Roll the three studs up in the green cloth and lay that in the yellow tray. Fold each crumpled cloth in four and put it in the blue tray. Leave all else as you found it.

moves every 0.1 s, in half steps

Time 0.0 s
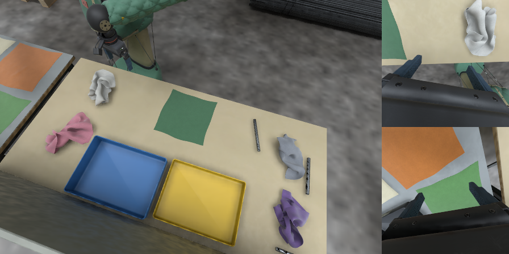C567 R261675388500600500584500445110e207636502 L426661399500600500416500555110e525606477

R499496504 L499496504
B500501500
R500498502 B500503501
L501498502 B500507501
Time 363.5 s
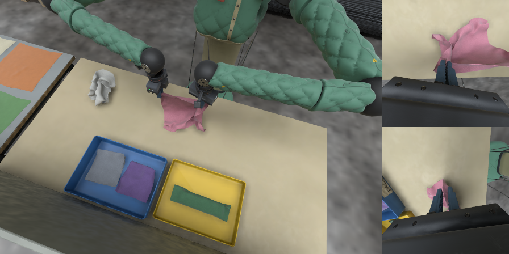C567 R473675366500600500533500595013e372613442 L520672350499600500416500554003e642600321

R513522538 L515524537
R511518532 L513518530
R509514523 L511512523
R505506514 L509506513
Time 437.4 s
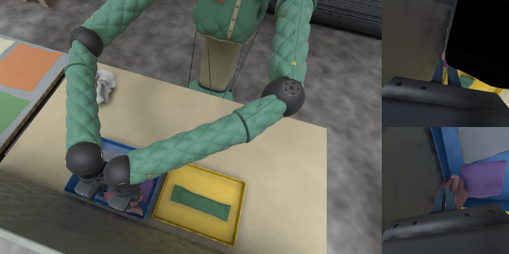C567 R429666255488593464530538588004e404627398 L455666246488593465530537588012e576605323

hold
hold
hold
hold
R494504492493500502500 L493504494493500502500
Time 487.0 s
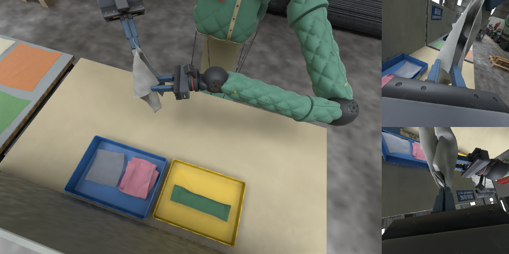C567 R466595353527567431593500536003e364599470 L473624343402517502502500600026e650639330

hold
hold
hold
hold
hold
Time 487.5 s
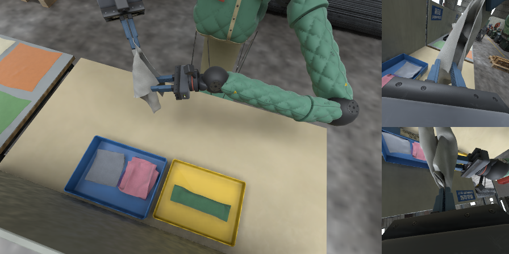C567 R466595353527567431593500536003e364599470 L473625343402517502502500600026e650639330

hold
hold
hold
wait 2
L501496502500500500494
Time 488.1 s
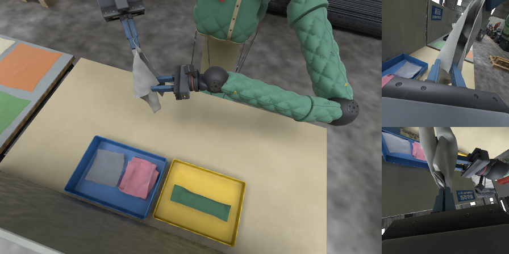C567 R466595353527567431593500536003e364599470 L473625343402517502502500600026e650639330

L500496502500500500488
hold
L499498504
L500498502500500500494
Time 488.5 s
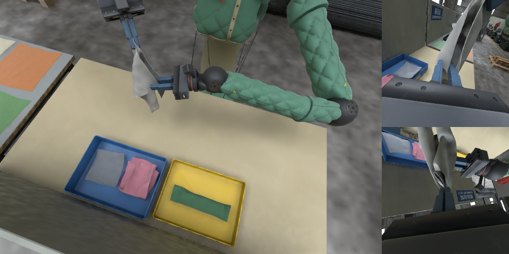C567 R466595353527567431593500536003e364599470 L472625343402518502502500600006e649639330

L501496502
L503496503500500502503
hold
hold
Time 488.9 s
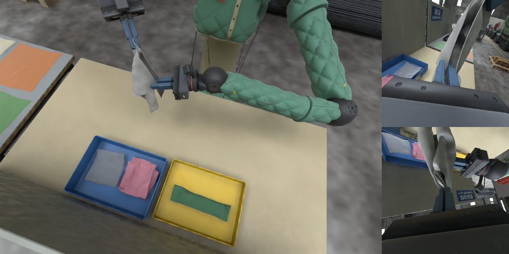C567 R466595353527567431593500536003e364599470 L472624343401517502502500600007e649640330

hold
L501498502500500500495
hold
hold
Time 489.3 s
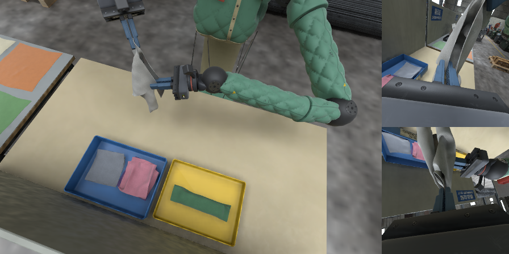C567 R466595353527567431593500536003e364599470 L472625343401517502502500600007e649640330

hold
hold
hold
hold
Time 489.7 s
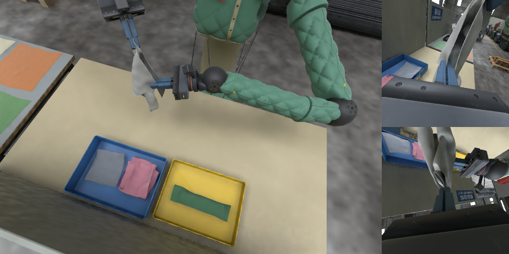C567 R466595353527567431593500536003e364599470 L472624343401517502502500600002e649640330

hold
hold
hold
hold
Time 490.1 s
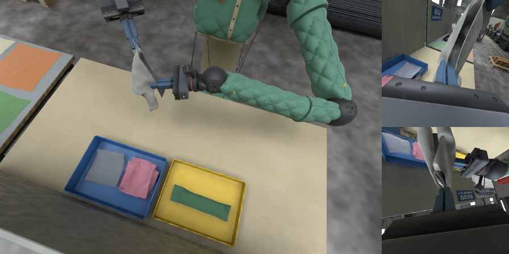C567 R466595353527567431593500536003e364599470 L472624343401517502502500600002e649640330

hold
hold
hold
hold
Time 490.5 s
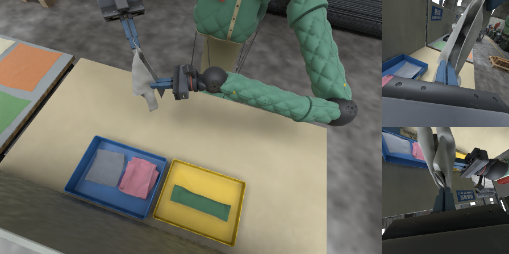C567 R466595353527567431593500536003e364599470 L472624343401517502502500600002e649640330

hold
hold
hold
hold
R504498501500494500500 L510496501499502496500
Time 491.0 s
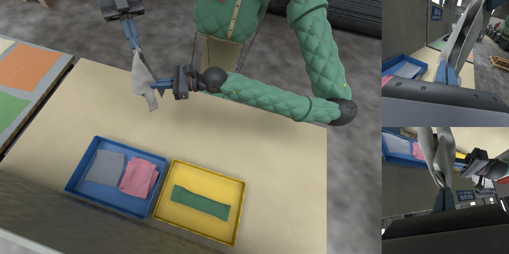C567 R466595353527567431593500537003e364599470 L472625343402517502502500600002e649640330

R504498501502488500500 L518496501500506494500
R503500503502482500500 L525496500498510491500
R503500503502478500500 L527498499499512489500
R501500502502478500500 L528498497499512487500
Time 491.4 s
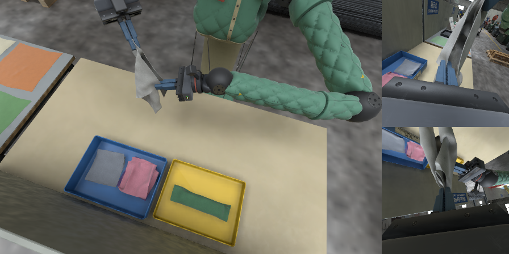C567 R466595353536569437587500549003e363600472 L477624342403524509509500600002e655625327

R502500500501476502500e501504496 L528496497499510487500e517400490
R504500501501476502500 L528496495499510489500e516422496
R504500501503476503500 L528496497499510489500e513448499
R503500503503476503500 L528494497499510489500e512470501
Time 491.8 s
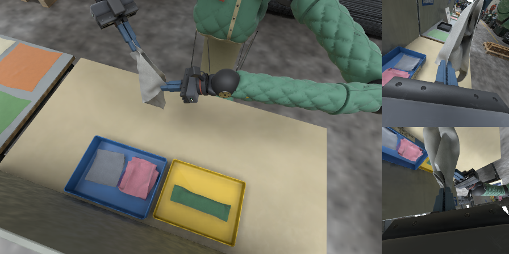C567 R466596353545571446577500564003e363600472 L482624340406532515516500599002e660607327

R504500501503476503500 L528492497497510487500
R504500501503476503500 L525492498497508487500
R501500502503478503500 L523492500499508489500
R501498504501480502500 L520492501498508491500
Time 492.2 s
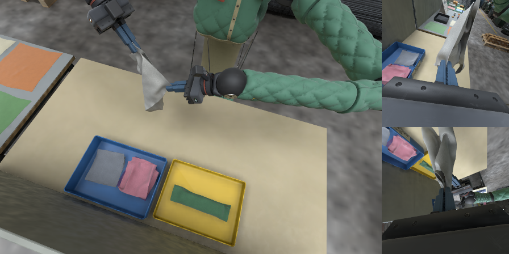C567 R466597353553573456564500577003e364602469 L487623339411540521523500597002e662605327

R503496503501486502500 L516494502500506494500
R503498503500492500500
hold
R501496502500500500500 L504498501
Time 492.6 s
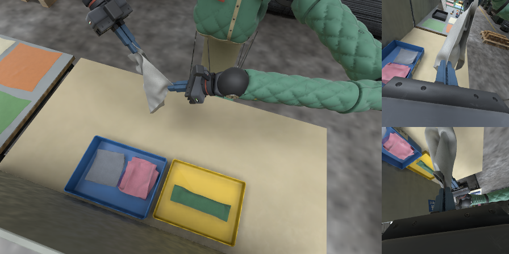C567 R466597353555573459560500580003e364603468 L488623339412542522524500597002e663605328

hold
hold
hold
hold
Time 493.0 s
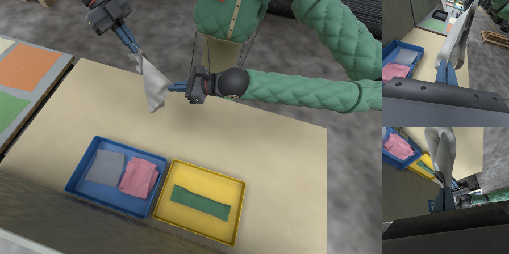C567 R466597353554573459560500580003e364603468 L488623339412542522524500597002e663605328

hold
hold
hold
hold
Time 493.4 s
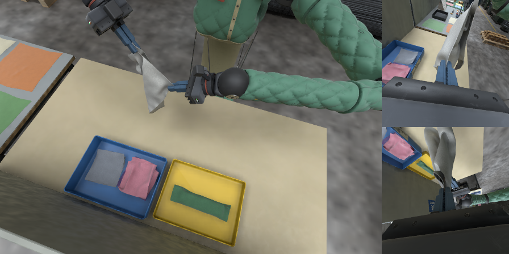C567 R466597353554573459560500580003e364603468 L488623339412542522524500597002e663605328

hold
R504496501500496502500 L506498501499500498500
R504496501501490502500 L508500500499502498500
R503496503501488502500 L511500497499502496500
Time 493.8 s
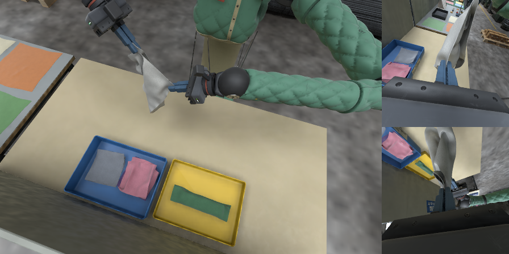C567 R466597353556574462557500582003e364603467 L489623339413543523525500597002e663605328

R501496502501486502500 L513502497499502496500
R501496502501486502500 L513500497497504495500
R501496502501486502500 L515502498498504493500
R501494504501488502500 L513500497
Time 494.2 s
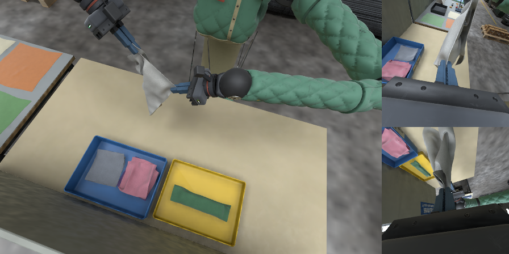C567 R466598352558575468548500588003e365604464 L491624338415547524527500596002e664604328

R501494504500492502500 L511500499501500496500
R501494504500496502500 L508500500500500498500
hold
L504498501
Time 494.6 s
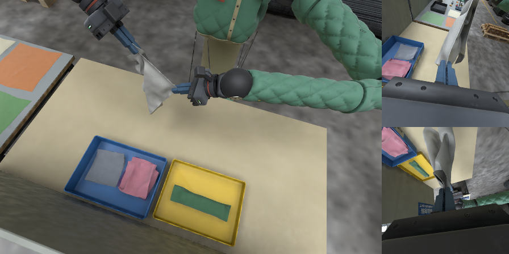C567 R466598353558575470546500589003e365604463 L492624337416548524528500596002e664604328

hold
hold
R501494502
hold
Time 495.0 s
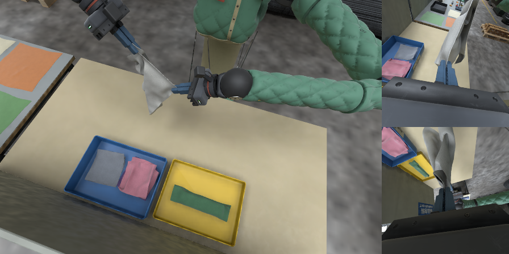C567 R466598352558575470546500589003e365604463 L492624337416548524528500596002e664604328

hold
hold
R499492504500498500509
R499492504500496502500
R499492504500496502500
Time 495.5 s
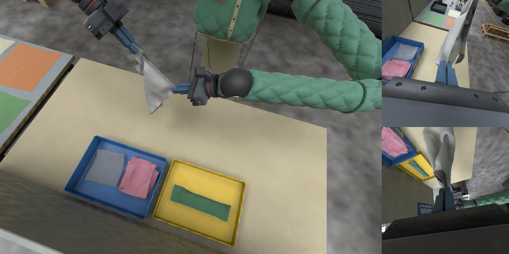C567 R466597353559576471544500590003e365604463 L492624337416548524528500596002e664604328

R499490504501494502500
R500492502501494502500
R500494502500494502500
R499494504500496500500
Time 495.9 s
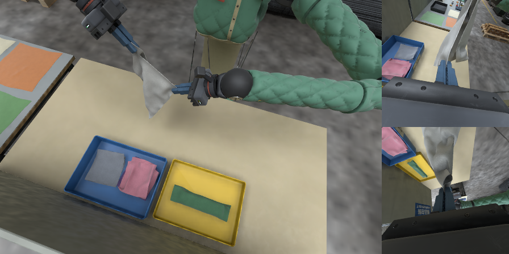C567 R465597353559576474540500591003e365604461 L492624337416548524527500596002e664604328

R501494504502498500500
hold
hold
hold
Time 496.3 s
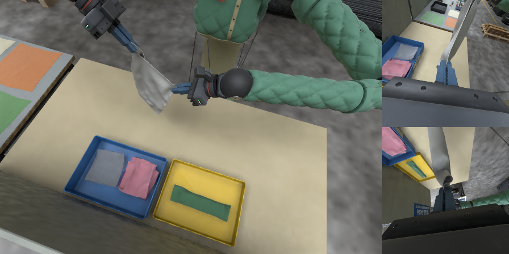C567 R465596353559577475540500592003e366604461 L492624337416548524527500596002e664604328

hold
hold
hold
hold
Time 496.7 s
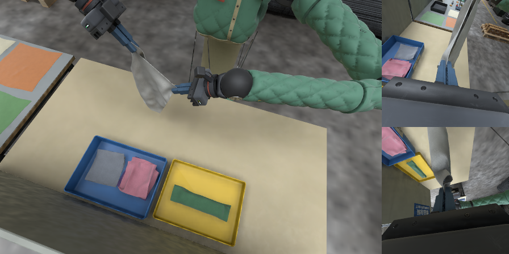C567 R465596353559577475540500592003e366604461 L492624337416548524527500596002e664604328

hold
hold
hold
hold
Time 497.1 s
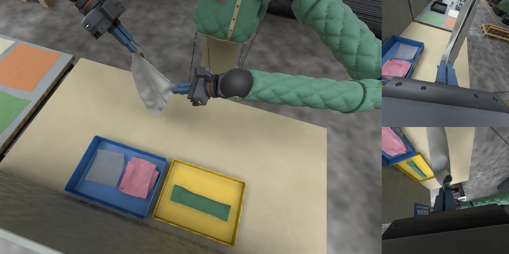C567 R465596353559577475540500592003e366604461 L492624337416548524527500596002e664604328

hold
hold
R501494502500496502500
R499494504500494502500
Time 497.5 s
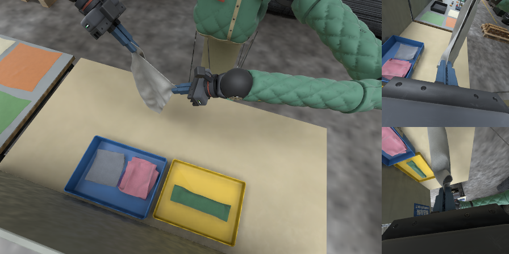C567 R465596353559577475539500592003e366604461 L492624337416548524527500596002e664604328

R497494503500492502500e503498488
R497492503501492502500
R497490503501492502500
R497492503501490502500
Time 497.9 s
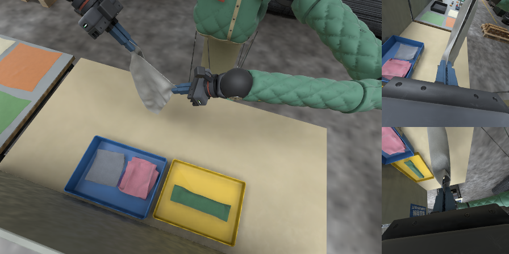C567 R464596353559578479534500594003e366603460 L492624337416548524527500596002e664604328

R497492503500490502500
R499494504500492502500
R499494504501494502500
R501494502501496502500
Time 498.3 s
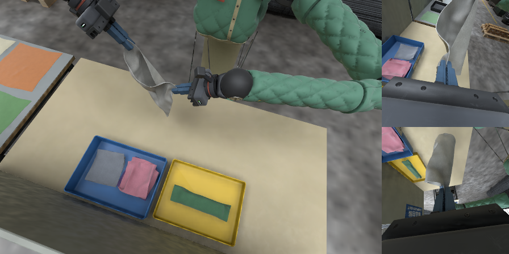C567 R462595354559579483527500596002e366603459 L492624337416548524527500596002e664604328

hold
hold
hold
R501496502
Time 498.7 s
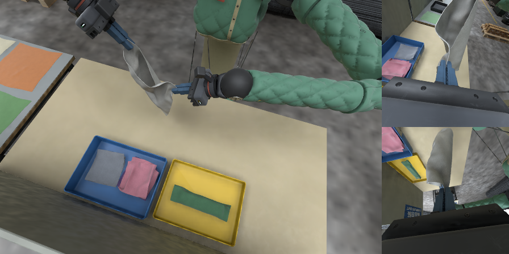C567 R462595354559579484526500596002e366603458 L492624337416548524527500596002e664604328

hold
hold
hold
hold
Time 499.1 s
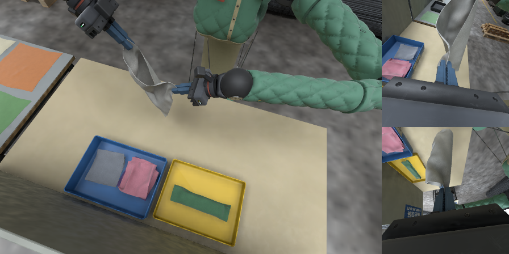C567 R462594354559579484526500596002e366603458 L492624337416548524527500596002e664604328

hold
hold
hold
hold
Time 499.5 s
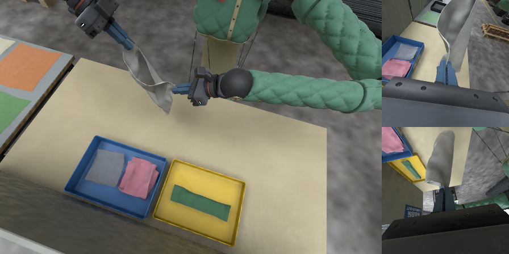C567 R462594354559579484526500596002e366603458 L492624337416548524527500596002e664604328

hold
hold
hold
hold
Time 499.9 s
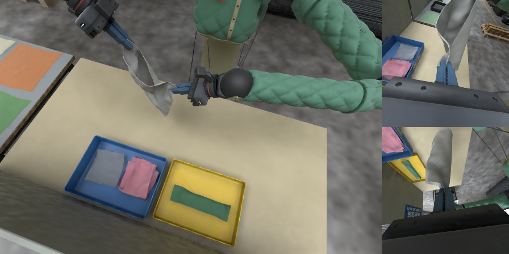C567 R462594354559579484526500596002e366603458 L492624337416548524527500596002e664604328

hold
hold
hold
hold
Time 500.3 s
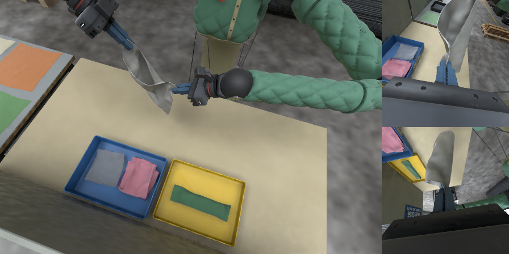C567 R462594354559579484526500596002e366603458 L492624337416548524527500596002e664604328

hold
hold
hold
hold
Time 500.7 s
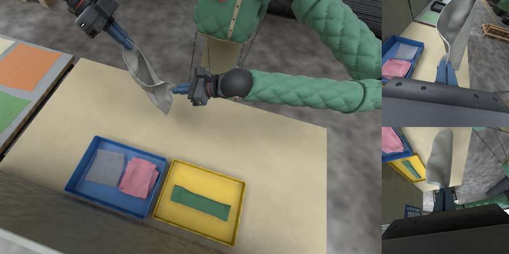C567 R462594354559579484526500596002e366603458 L492624337416548524527500596002e664604328

hold
hold
hold
hold
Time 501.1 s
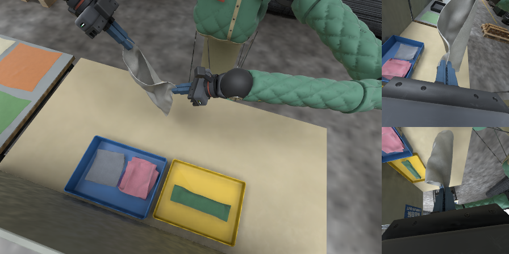C567 R462594354559579484526500596002e366603458 L492624337416548524527500596002e664604328

hold
hold
hold
hold
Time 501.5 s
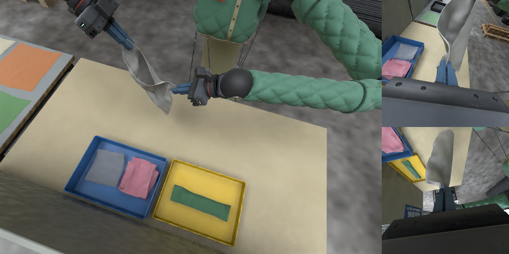C567 R462594354559579484526500596002e366603458 L492624337416548524527500596002e664604328

hold
hold
hold
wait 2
R504500499495492503490 L506496500499502498500
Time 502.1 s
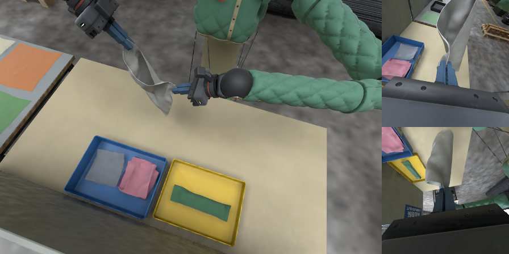C567 R462594354559579484526500596002e366603458 L492624337416548524527500596002e664604328

R505504497490486506500 L509496498498502493500
R505506495488484507500 L514496495496500491500e495484497
R505506497487482509500e505506481 L514496495496500491500e492484498
R505508495485480509500 L516496496496502491500e490490498
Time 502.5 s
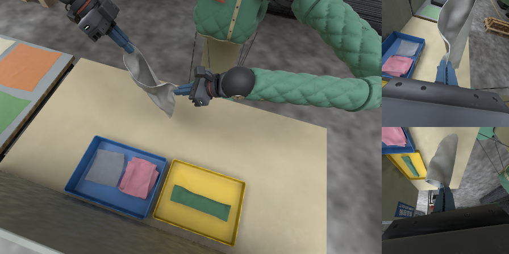C567 R462596352557581484513510599002e367604456 L494624336419554524528500596002e665601328

R505508495485478511500 L516494496496502491500
R505514495485478511500 L517498496497502489500
R504510491483476510500 L516496494497502487500
R504510491482474512500 L517494492495502486500
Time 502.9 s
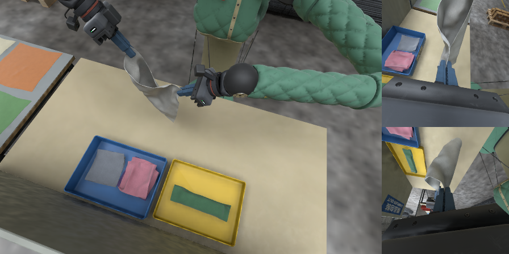C567 R463599351554583484496521598002e368604454 L497624334424561523530500596002e665597328

R504512491482474512500 L517496492495502486500
R506512493482472512500 L518496492495502486500
R506512493484472513500 L518496492495502486500
R506512493484472513500 L518494492495502486500
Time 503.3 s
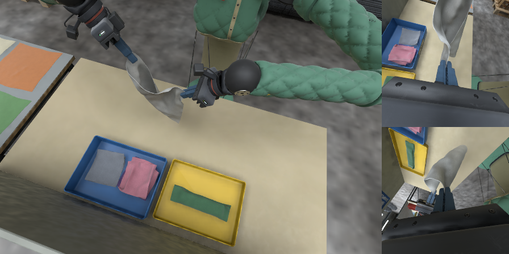C567 R463603348549586484471533590002e369606450 L500623332432570522531501595002e664592328

R506512491484470513500 L518494492498502485500
R506512491484470513500 L518496492498502485500
R506512491484470513500 L519496490495502486500e490480498
R504512491485472511500e511510474 L519496490493502486500
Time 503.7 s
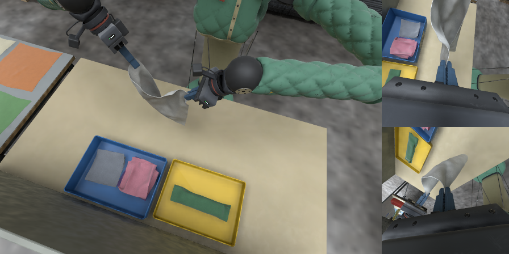C567 R464607346544588485449539577002e370608446 L504623330440577521533500595002e663587328

R504512493487472511500 L518496492495500486500
R503508495487472511500 L517494492495500486500
R506512493489472512500 L517498492495500486500
R506512491489472510500 L517498492496500484500
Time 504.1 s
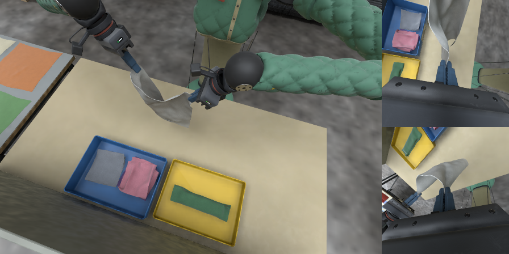C567 R464609344540591486431540561002e371609444 L507623327448584518532500595002e662582328

R506514491489470510500 L517498490494500484500
R504512491489468512500 L517498490494500484500
R506512491489468512500 L517498490494500484500
R506514491489468510500 L517498490494500484500
